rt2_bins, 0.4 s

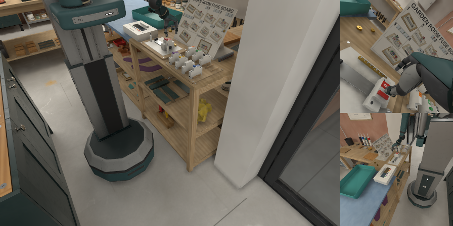R 47 519 970, 0 0 -100, 1 100 0, 38, tips 15 10 124, 15 83 125, 7 43 71. Base. Camera 1124 -217 1486, -61 40 -68, 57 82 -3

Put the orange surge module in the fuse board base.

0 128 145 128 128 128 129 155 128 128 128 128 128 128 128 127 129 128 128 128
